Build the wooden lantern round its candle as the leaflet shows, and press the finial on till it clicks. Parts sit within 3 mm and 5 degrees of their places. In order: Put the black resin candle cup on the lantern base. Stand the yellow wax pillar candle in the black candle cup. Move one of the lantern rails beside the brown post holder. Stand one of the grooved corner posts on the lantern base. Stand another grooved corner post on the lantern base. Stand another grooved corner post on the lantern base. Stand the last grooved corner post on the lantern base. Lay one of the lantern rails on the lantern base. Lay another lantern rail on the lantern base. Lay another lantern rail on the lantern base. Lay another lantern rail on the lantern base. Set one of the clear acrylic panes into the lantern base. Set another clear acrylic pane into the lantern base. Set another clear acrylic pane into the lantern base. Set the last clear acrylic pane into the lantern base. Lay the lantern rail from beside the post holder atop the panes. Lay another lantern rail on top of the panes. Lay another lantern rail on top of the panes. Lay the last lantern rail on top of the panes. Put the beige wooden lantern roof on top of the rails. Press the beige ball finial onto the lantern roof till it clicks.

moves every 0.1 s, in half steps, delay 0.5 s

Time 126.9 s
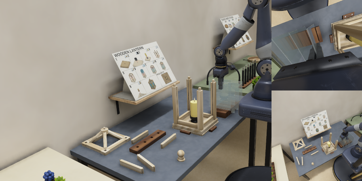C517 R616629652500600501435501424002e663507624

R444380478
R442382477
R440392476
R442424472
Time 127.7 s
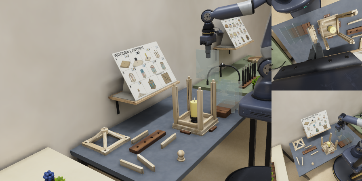C517 R594577642500600501435501424002e673506618

hold
R502500501
hold
hold
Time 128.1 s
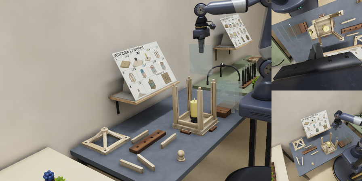C517 R586575638500600501435501424002e667506620

R503506499
R503512499
R502518501
R502520501
R502518501
R502518501
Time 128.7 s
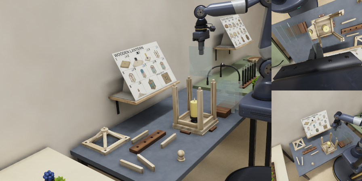C517 R586576638500600501435501424002e667506620

R502518501
R502516501
R502510501
hold
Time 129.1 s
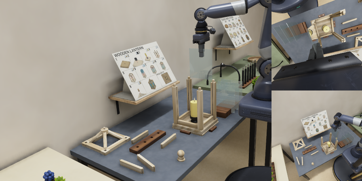C517 R586580638500600501435501424002e667506620

hold
hold
R502522501
R502548501
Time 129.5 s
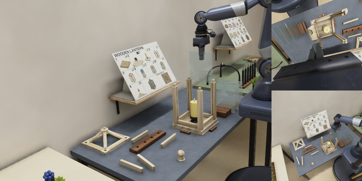C517 R586584638500600501435501424002e666506620

R502572501
R500584500
R500592500
R502592501
